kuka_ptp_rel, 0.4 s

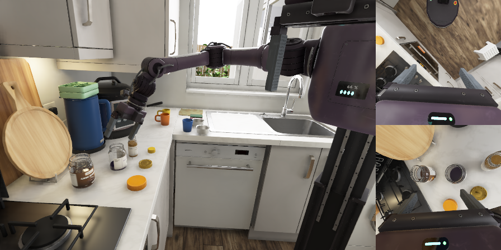R joints 65 88 -75 79 -52 -3 -22, 508 -628 174, 45 -14 -88, -88 -25 -41, 110. L joints 154 -10 -145 79 -26 72 -169, 512 -24 444, 0 0 -100, 0 100 0, 110. Torso joints 891. Camera 801 42 477, -65 -68 -34, -73 68 4

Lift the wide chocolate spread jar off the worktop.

R: PTP_REL {A1 18.11, A2 -8.96, A3 -19.86, A4 -5.33, A5 4.18, A6 -8.01, A7 -21.33}
L: PTP_REL {A1 0.01, A2 0.03, A3 0.20, A4 -0.01, A5 -0.43, A6 -0.02, A7 -0.25}
